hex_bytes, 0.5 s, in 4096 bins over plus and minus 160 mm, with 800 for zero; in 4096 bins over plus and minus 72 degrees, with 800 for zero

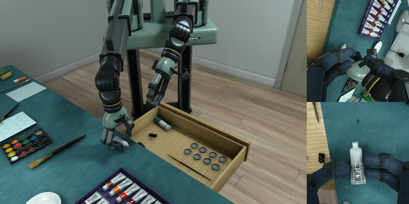R -145 599 651, 5 100 -4, -66 0 -75, 16, tips 0 -18 129, 12 14 131, -12 16 130. L -32 446 678, -43 70 -57, -20 -69 -69, 18, tips 0 18 145, 12 -17 146, -12 -17 146. Camera 734, -3 55 83, 100 5 0

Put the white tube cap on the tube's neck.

5E189F59782F96D6A6FE580080080080080080080080080043469A962925839910D9F800800800800800800800800800
